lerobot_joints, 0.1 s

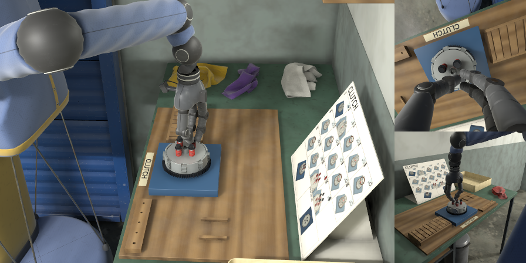R joints 118 29 -111 116 -73 19 97, 669 -83 930, 1 0 -100, 20 98 0, 0, tips 0 -10 176, 15 8 178, -15 10 178. Torso joints 553. Base. Camera 1049 -1318 1805, -23 80 -56, 96 26 -3
{"j1.pos": 118.4, "j2.pos": 29.3, "j3.pos": -110.7, "j4.pos": 116.3, "j5.pos": -73.5, "j6.pos": 18.7, "j7.pos": 97.1, "grip.pos": 0, "thumb_x.pos": 0.0, "thumb_y.pos": -9.6, "thumb_z.pos": 175.9, "index_x.pos": 15.2, "index_y.pos": 7.7, "index_z.pos": 177.8, "middle_x.pos": -15.2, "middle_y.pos": 9.9, "middle_z.pos": 177.8, "t1.pos": 552.5, "forward.pos": 0.0, "left.pos": 0.0, "turn_left.pos": 0.0}

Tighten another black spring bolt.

{"j1.pos": 117.3, "j2.pos": 29.5, "j3.pos": -109.0, "j4.pos": 116.3, "j5.pos": -75.0, "j6.pos": 18.3, "j7.pos": 121.6, "grip.pos": 0, "thumb_x.pos": 0.0, "thumb_y.pos": 0.0, "thumb_z.pos": 170.6, "index_x.pos": 15.2, "index_y.pos": 0.3, "index_z.pos": 174.4, "middle_x.pos": -15.2, "middle_y.pos": 1.9, "middle_z.pos": 174.3, "t1.pos": 552.7, "forward.pos": 0.1, "left.pos": 0.0, "turn_left.pos": 0.0}
